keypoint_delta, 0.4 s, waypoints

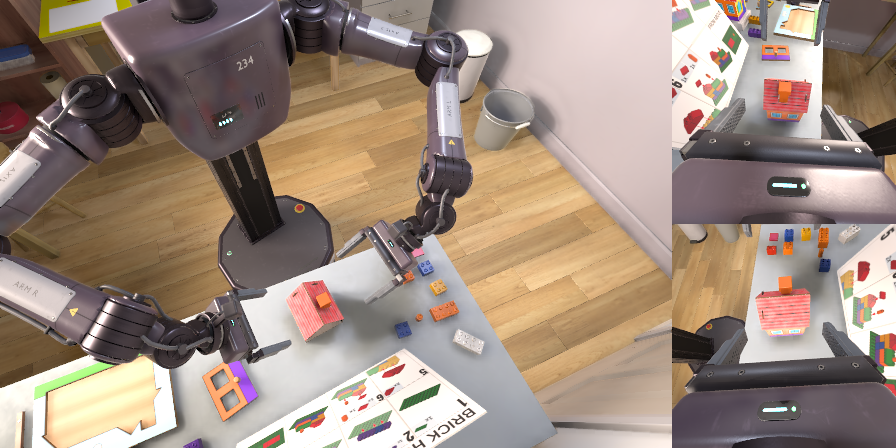R -141 691 173, 61 71 35, 49 0 -87, 110. L 34 679 261, -73 55 -40, -48 0 88, 110. Base. Camera 851, -1 87 50, 100 1 0

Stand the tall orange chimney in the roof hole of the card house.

done
